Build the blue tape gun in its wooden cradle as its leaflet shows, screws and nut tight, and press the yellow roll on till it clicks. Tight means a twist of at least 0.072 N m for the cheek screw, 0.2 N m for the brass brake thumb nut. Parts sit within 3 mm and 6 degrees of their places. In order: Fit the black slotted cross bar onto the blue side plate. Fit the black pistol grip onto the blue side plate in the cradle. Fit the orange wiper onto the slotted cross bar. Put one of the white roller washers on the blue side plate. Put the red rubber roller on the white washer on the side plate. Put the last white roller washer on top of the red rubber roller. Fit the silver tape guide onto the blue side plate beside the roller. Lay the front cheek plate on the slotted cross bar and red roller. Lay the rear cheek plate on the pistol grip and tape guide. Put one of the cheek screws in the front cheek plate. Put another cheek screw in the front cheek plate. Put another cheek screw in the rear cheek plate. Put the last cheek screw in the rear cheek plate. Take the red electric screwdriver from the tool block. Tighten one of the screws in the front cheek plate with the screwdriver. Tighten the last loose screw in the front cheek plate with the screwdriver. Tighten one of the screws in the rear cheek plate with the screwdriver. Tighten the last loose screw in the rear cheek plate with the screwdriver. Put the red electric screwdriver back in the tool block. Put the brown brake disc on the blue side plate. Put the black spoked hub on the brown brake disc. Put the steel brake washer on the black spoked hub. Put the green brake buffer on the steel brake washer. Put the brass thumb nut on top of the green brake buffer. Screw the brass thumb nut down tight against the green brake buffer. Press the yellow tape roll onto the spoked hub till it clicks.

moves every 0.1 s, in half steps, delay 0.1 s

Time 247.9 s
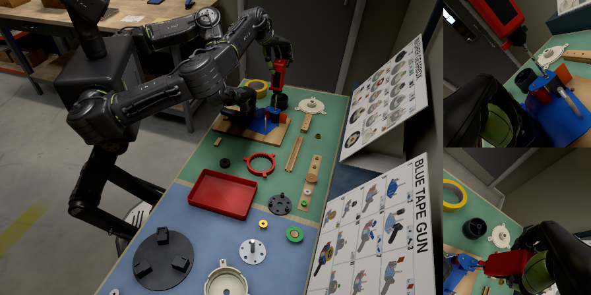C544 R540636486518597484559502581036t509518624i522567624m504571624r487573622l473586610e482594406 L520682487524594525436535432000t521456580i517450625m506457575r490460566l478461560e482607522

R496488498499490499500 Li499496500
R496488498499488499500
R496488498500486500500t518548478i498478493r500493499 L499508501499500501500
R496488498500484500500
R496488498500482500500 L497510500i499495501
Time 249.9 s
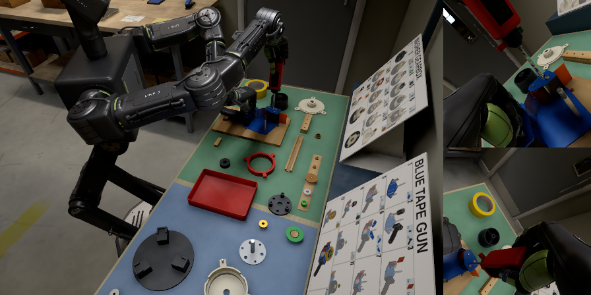C544 R539634484524597494512503599034t525522624i521572626m503569625r488567622l473586610e484600403 L520682487525594525436535432000t521456580i517449625m506457575r490460566l478461560e482607522

R497498500
Rt495543481i498472490
hold
L497508503
R499488499 L497494503
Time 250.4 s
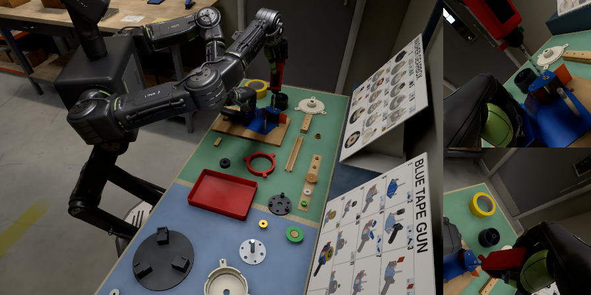C544 R539634484524597494512503599035t519521624i519572625m503571625r487569622l473586610e484600403 L520682487525594525436535432000t521456580i517449625m506457575r490460566l478461560e482607522

R499478499 L497474503
R496476501t496543482r501493498 L497468500
Li500501500
Li500502499
Li500502499
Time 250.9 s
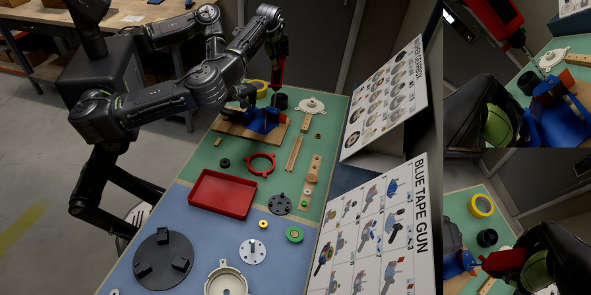C544 R539631485524597494512503599036t517521624i519572625m503571625r487569622l473586610e484599404 L520678487524594524435534432000t521456580i517450625m506457575r490460566l478461560e481604523

Rt497544481i501474491
hold
hold
R496494498
L497496500
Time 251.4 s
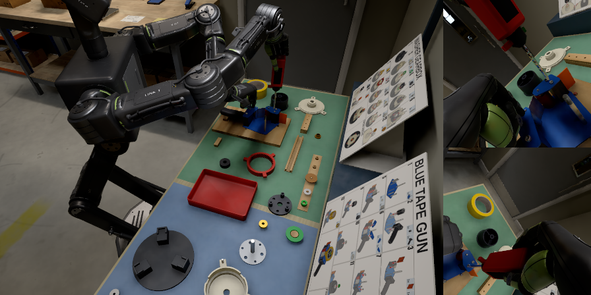C544 R539631484523597494512503599036t515521624i520571625m503571625r487571622l473586610e484599404 L520678487524594524435534432000t521456580i517452624m506457575r490460566l478461560e481605523

R497494497501500499500
R497496497
hold
L497494500500502500500
L497480500501510499500e495482507
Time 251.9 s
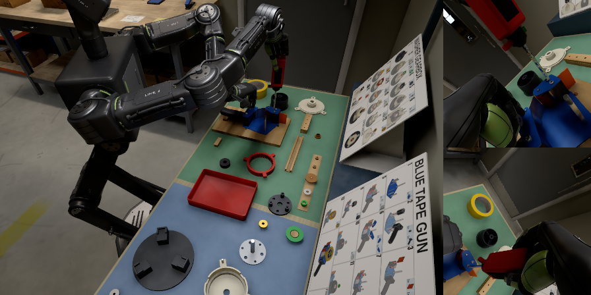C544 R539631484524597495512503599036t514521624i520571625m503571625r487571622l473586610e484599403 L520677487524594524435534432000t521456580i517452624m506457575r490460566l478461560e481604523

L500468500503522497500e491470516
L501470501503536495500e486466529
L504480502505548493500e481466541
L508486503505552493500e479478548
R497488500 L511490503503552492500e476496567
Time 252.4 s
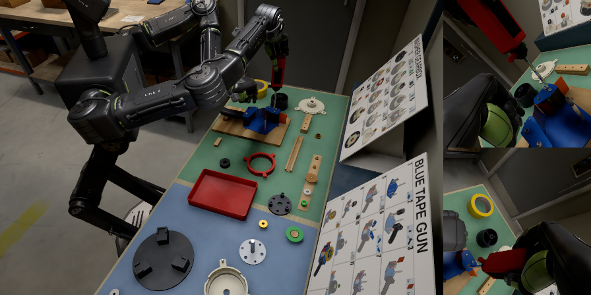C544 R539631484524597495512503599036t514521624i520571625m503571625r487571622l473586610e484599403 L521672488533592520421538452000t521456580i517452624m506457575r490460566l478461560e478597530

R496464498 L513492502502552490500e474520582
R489446491500504500500 L513494502500554492500e466538592
R472438469500514500500 L514494501500554492500e457544599
R457448442499522499500 L515496502499552490500e451550595
R442468420499526499500 L515496502499552490500e447542582
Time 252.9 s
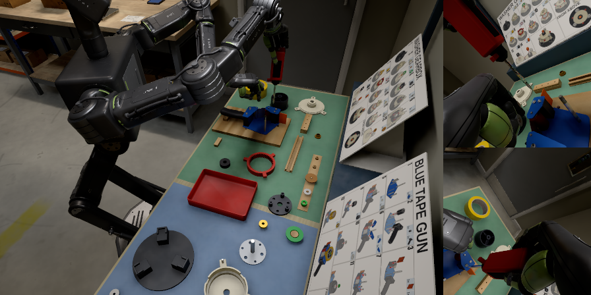C544 R537622482523597493516503599036t514521624i520571625m503571625r487571622l473586610e483594401 L526670488545589502411545495000t521456580i517452624m506457575r490460566l478461560e469602551

R433486418500526500500 L517496501498552491500e448526568
R427496439500526500500 L518498502496554490500e453520552
R433496479499526501500 L520500504495554491500
R456496544499526501500e494466535 L519502507493552493500
R480498592499524501500e503466588 L521504508493552493500
